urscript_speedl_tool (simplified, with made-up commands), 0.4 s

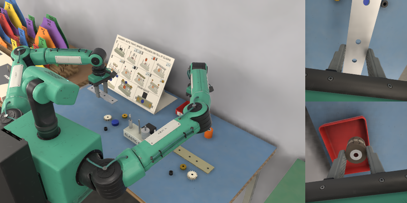R 223 974 1298, 1 100 0, -69 1 -73, 39. L -258 920 1321, 0 100 0, -69 0 -73, 39. Base. Camera 1924, 0 59 81, 100 0 0

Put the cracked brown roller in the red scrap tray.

right: speedl(in_tool([-0.001, -0.011, 0.024, 0.00, 0.00, 0.00]), a=5)
right: rq_move(177)
left: speedl(in_tool([0.000, 0.000, 0.000, 0.00, 0.00, 0.00]), a=5)
left: rq_move(178)
set_base([0.000, 0.000, 0.000])
